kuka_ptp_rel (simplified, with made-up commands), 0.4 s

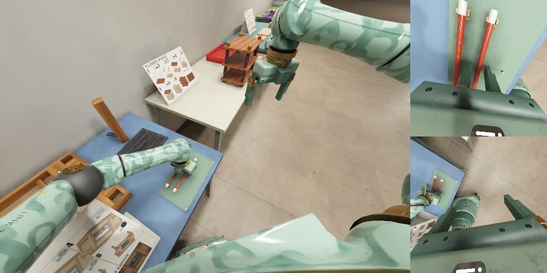R joints 111 58 -92 102 140 -121 85, 475 -315 391, 0 0 -100, 0 -100 0, 110. L joints 66 4 -99 65 88 -81 47, 455 -4 24, 0 0 -100, -69 -72 0, 27. Torso joints 333. Base. Head -15 50. Camera 143 -20 664, 62 -17 -77, -26 -97 0

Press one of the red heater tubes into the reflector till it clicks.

L: PTP_REL {A1 -0.12, A2 -0.16, A3 -0.01, A4 -0.39, A5 0.10, A6 0.03, A7 -0.27}
L: GRIP(0.0)
